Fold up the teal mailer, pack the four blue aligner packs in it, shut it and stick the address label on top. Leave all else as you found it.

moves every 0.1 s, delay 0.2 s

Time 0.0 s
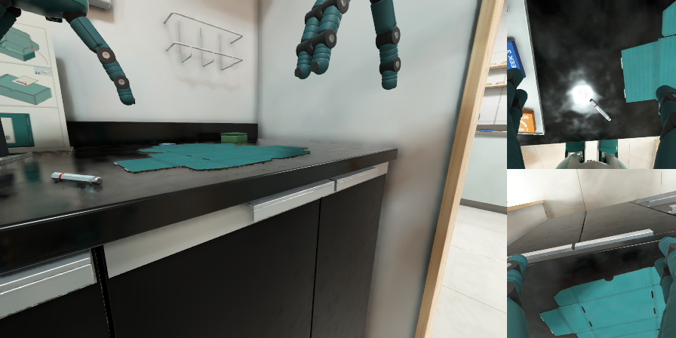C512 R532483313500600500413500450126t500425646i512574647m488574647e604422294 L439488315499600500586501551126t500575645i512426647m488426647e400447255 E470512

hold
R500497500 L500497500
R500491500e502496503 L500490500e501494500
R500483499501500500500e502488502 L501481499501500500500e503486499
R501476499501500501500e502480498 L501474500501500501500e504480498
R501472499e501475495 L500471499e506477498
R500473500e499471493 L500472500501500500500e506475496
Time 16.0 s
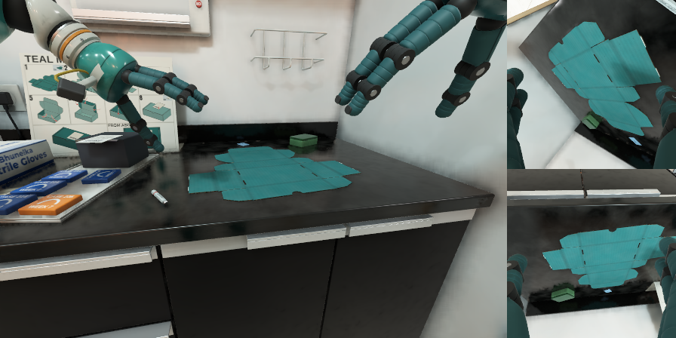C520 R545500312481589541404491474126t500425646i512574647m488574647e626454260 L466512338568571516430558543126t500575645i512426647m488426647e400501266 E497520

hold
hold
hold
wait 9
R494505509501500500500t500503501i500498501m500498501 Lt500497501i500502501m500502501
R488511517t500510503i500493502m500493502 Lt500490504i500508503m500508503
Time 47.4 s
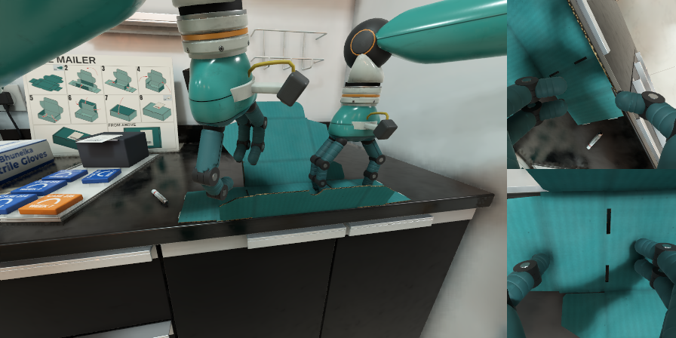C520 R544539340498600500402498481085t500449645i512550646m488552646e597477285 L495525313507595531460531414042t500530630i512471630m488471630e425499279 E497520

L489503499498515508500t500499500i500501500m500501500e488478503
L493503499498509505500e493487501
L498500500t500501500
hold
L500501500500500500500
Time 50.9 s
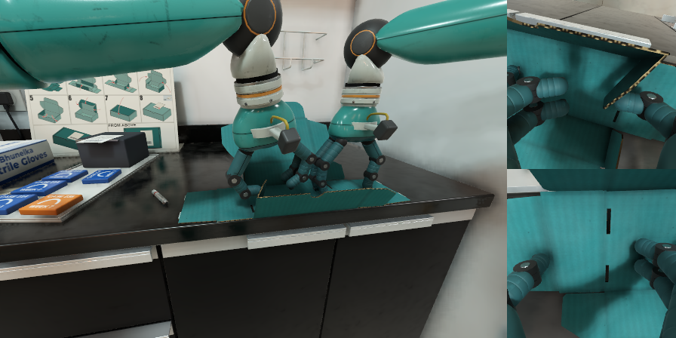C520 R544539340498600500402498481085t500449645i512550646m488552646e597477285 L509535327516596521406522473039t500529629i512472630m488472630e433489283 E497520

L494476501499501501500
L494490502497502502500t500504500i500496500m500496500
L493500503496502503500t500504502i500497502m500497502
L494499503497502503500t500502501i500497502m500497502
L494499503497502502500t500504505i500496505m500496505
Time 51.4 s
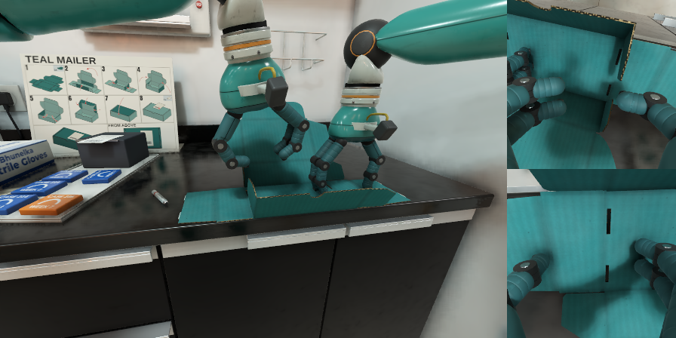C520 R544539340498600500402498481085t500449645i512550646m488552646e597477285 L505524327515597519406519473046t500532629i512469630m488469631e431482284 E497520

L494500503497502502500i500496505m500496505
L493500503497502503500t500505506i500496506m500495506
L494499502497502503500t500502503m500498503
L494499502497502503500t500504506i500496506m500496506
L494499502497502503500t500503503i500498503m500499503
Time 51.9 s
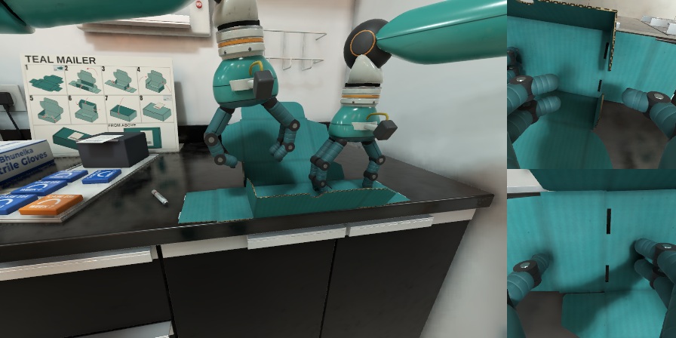C520 R544539340498600500402498481085t500449645i512550646m488552646e597477285 L501523328510599513404513476059t500538636i512462638m488462638e431480285 E497520

L494500503497502503500t500505507i500495507m500496507
L494500503497502502500t500502503i500498503m500498503
L494500503497502502500t500505504i500495504m500495504
L494499502497502503500t500502502i500499502m500498502
L494500502497502503500t500506501i500495501m500494501
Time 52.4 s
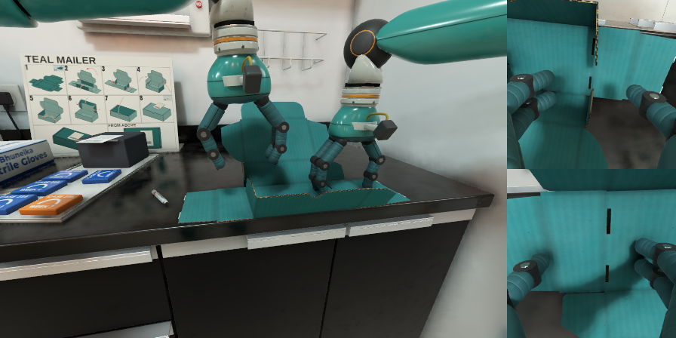C520 R544539340498600500402498481085t500449645i512550646m488552646e597477285 L498523329506600507403508479070t500544644i512456645m488457645e433478285 E497520

R502505499 L494501503497502503500i500496500
R502488499 L494505503497502503500t500506500i500494500m500494500
R502471500500499499500t500503501i500497501m500497501 L495509502497502502500i500496500
R502467504501496502500t500507500i500494500m500495500 L496519501498501501500
R503481506501493503500t500514499i500488500m500491500 L498530500
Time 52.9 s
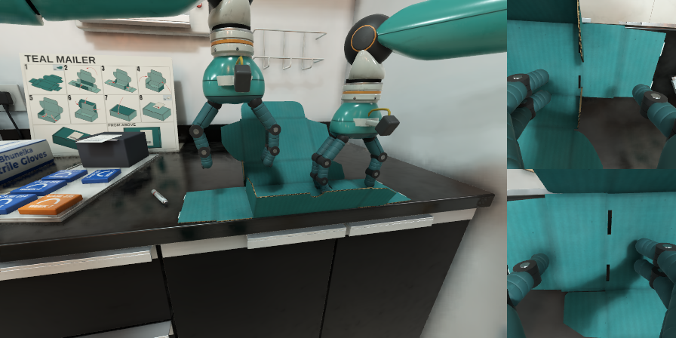C520 R545535339499600499402499480086t500448645i512551646m488551646e597476285 L494524330501600501402501482084t500551645i512450647m488450646e434477285 E497520

R504492508501491504500t500501500i500498500m500498500 L499535500
R504496509501491504500t500508500i500492500m500492500 L500531500
R505498509500491504500t500495500i500501500m500499500 L501525500
R504499509500491504500t500502500i500494500m500493500 L500518500
R504499509501491504500t500499500i500501500m500499500 L499510499
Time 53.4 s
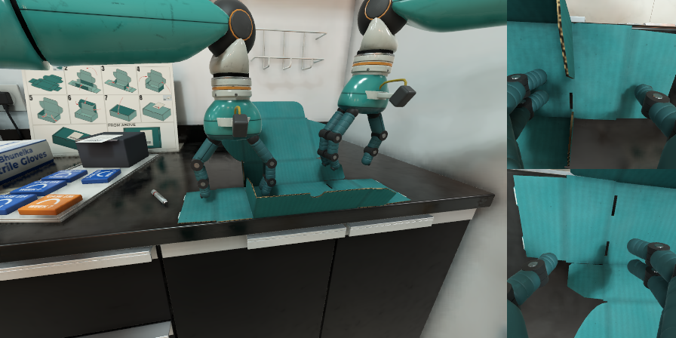C520 R547527343493600501406494467067t500458646i512541647m488543647e598472284 L493538330500600500401500483087t500553645i512449647m488448647e435484284 E497520

R504500509501491504500t500504500i500498500m500497500 L499509499
R505499510501491505500t500506500i500496500m500496500
R504499510501491505500t500503500i500497500m500497500
R504498509501491504500t500505500i500496500m500495500
R504498509501491504500t500514497i500489498m500489498
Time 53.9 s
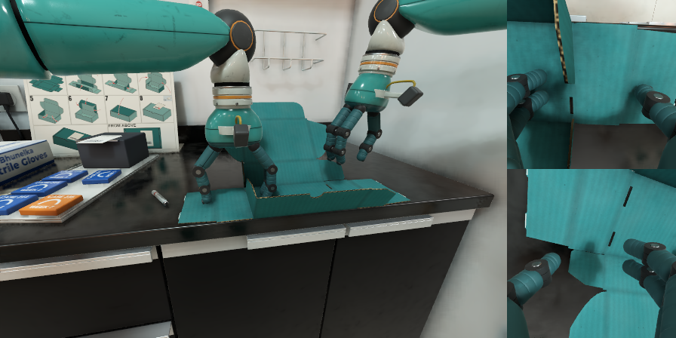C520 R549526348484599501414487451060t500461646i512538647m488539647e598473285 L494540331501600500401501483087t500553645i512449646m488449646e435485284 E497520

R504498510501491504500t500502500i500498500m500498500 Li500499501
R504498510501491504500t500510498i500491499m500492499 Lm500499501
R504497510501491504500t500499501i500499501m500499501 Li500498501
R505497510501491504500t500506500i500496500m500495500
R504498509501491504500t500499501i500499501m500498501 Lt500500501
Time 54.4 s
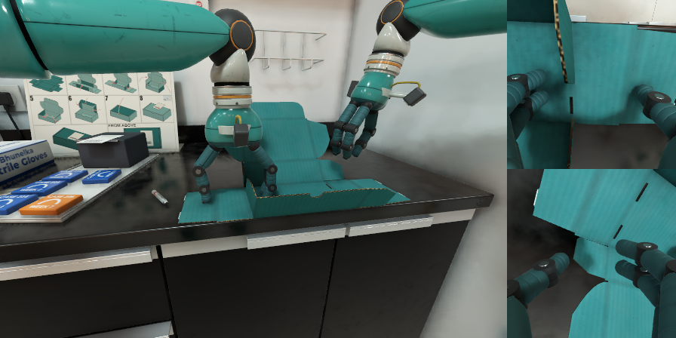C520 R551525353477597499425481437042t500471644i512530646m488530646e596474286 L494540331501600500401501483087t500553645i512449647m488448647e435485284 E497520

R504498509501492504500t500506499i500494499m500495499 Li500498500
R503499506501495503500t500499500i500499500m500500501
Rm500501500
Rt500497501
hold
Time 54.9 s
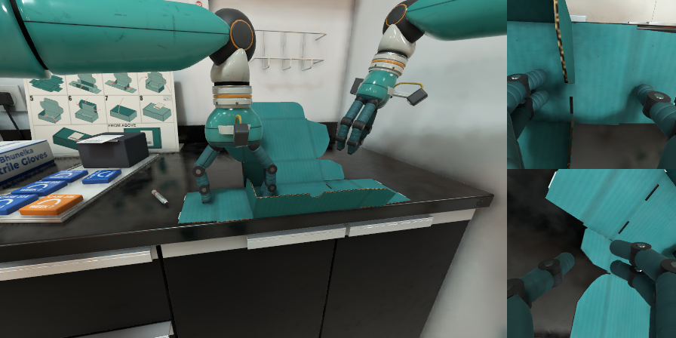C520 R552524356471596497435478427036t500473645i512526646m488527646e592474287 L494540331501600501401501483087t500553646i512449647m488448647e435485284 E497520

hold
Ri500501500 Li500497500
R500500502
hold
R500500502 Lm500498500
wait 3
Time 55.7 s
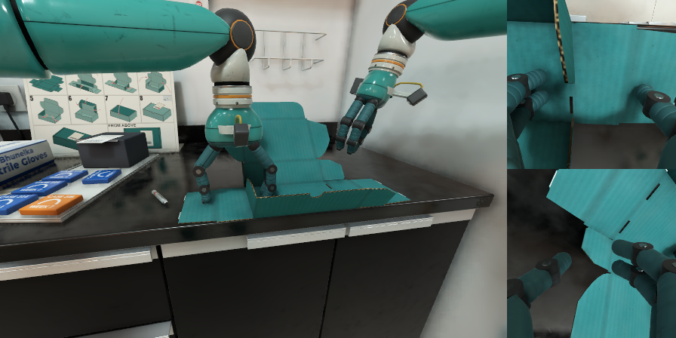C520 R552523357471596497435478427040t500471645i512528646m488528646e592474287 L494540331501600501401501483087t500553646i512449647m488448647e435485284 E497520

R496521501e498506501
R493539501e496515501
R491536500
R488520499500499500500
R482508498 Li500497500
R479503496500501500500 Li500496499
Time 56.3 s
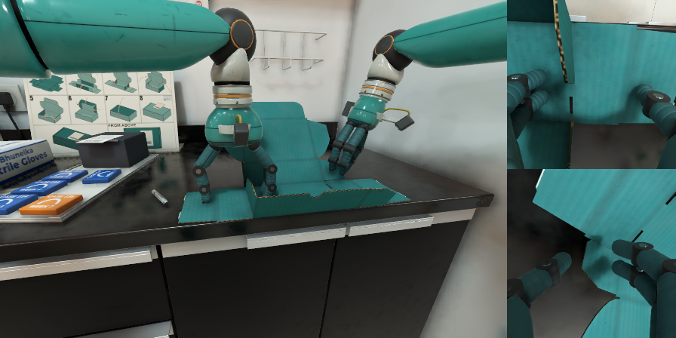C520 R549536356471596497435478427040t500471645i512528646m488528646e591478287 L494540331501600500401501483087t500553646i512449647m488448647e435485284 E497520

R485498490500506500500 Lt500500499m500498499
R494494483500512500500
R498492480500515500500 Li500501500
R495492480500516500500 Li500502501m500498501
R489494483500515500500 Lt500499501i500503501
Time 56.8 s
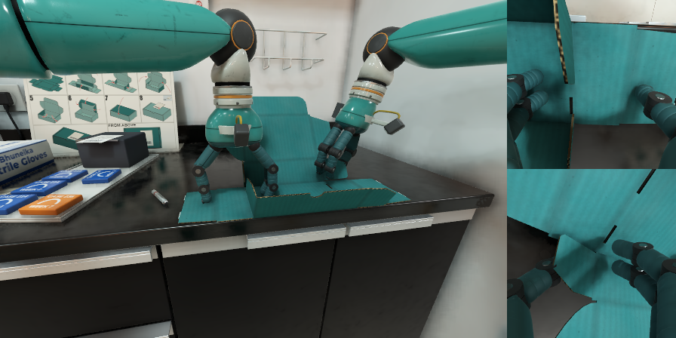C520 R542535351471596501427478435040t500471645i512528646m488528646e594480286 L494540331501600501401501483089t500553645i512445646m488448646e435485284 E497520

R483494487500514500500
R480496493499512500500 Li500504501m500498501
R477499497499510501500
R477502502500507501500e488499507 Lt500499501i500504501
R478505505500504500500
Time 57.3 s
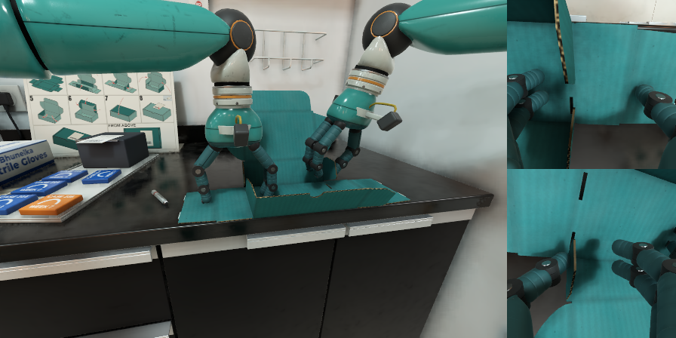C520 R534532343472596508413478456040t500470646i512528646m488528646e601479283 L494540331501600501401501483089t500554645i512446646m488449646e435485284 E497520

R480508508500502500500 Lt500498501i500505500
R483511510 Lt500498501
R490507508
R498501502500500500500t500501500 Lm500497500
R511493495
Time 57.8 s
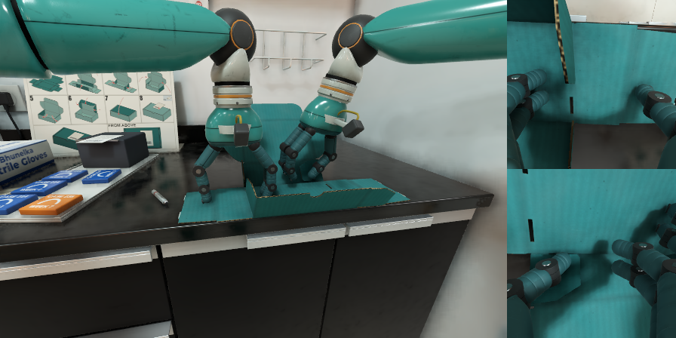C520 R524535346472596509411478461040t500471645i512528646m488528646e593480287 L494540331501600501401501483087t500553646i512449646m488448647e435485284 E497520

R521485491500499500500 Li500502501
R521480493
R514477497t500499500
R508470500499499500500 Li500501500
R507466500499500500500
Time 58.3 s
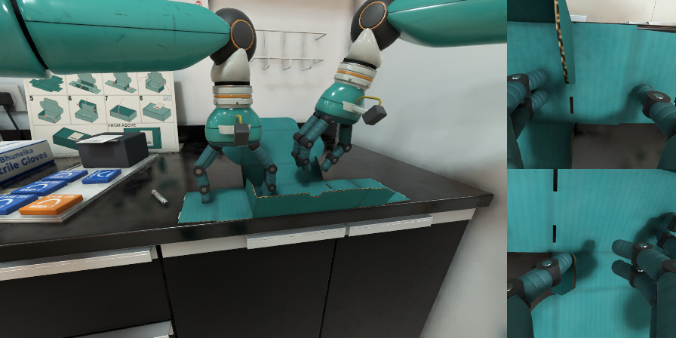C520 R531528343472596510411478460039t500471645i512528646m488528646e598477284 L494540331501600501401501483087t500553646i512450647m488448647e435485284 E497520

R509479496499507500500
R512496491499514500500e517493491 Lt500498500i500500501
R514506488499518500500e520496488 Lm500499500
R513506488500518500500 Lm500500501
R513506488500518500500 Li500500501
